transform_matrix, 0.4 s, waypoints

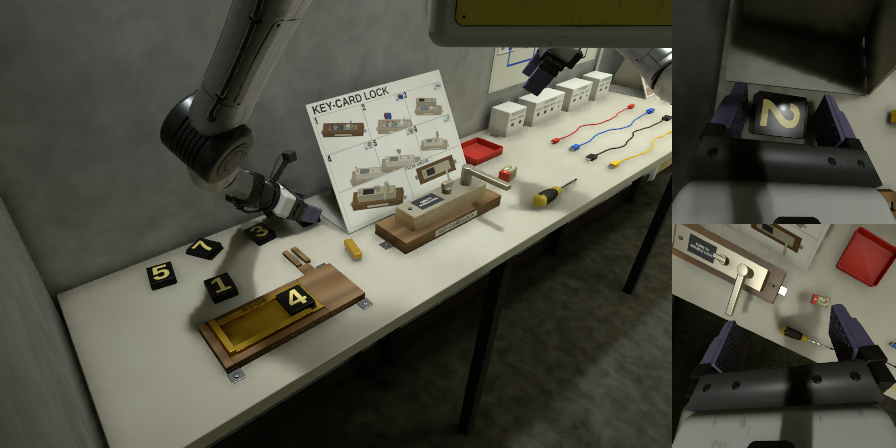R 540 -112 298, 11 46 -88, 98 -18 3, 94. L 393 385 30, 54 -61 -57, -75 -66 0, 75. Base. Camera -523 172 604, 82 13 -55, 13 -99 -3
right matrix: 0.144 0.984 0.106 0.540 0.872 -0.177 0.457 -0.112 0.469 0.026 -0.883 0.298; gripper: 0.094
left matrix: 0.378 -0.749 0.543 0.393 -0.429 -0.662 -0.614 0.385 0.820 -0.001 -0.572 0.030; gripper: 0.075
base: 0.000 0.000 0.000

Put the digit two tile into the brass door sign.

right matrix: 0.144 0.984 0.106 0.540 0.871 -0.177 0.458 -0.112 0.469 0.026 -0.883 0.298
left matrix: 0.379 -0.749 0.543 0.392 -0.430 -0.663 -0.613 0.385 0.819 -0.001 -0.574 0.030; gripper: 0.047
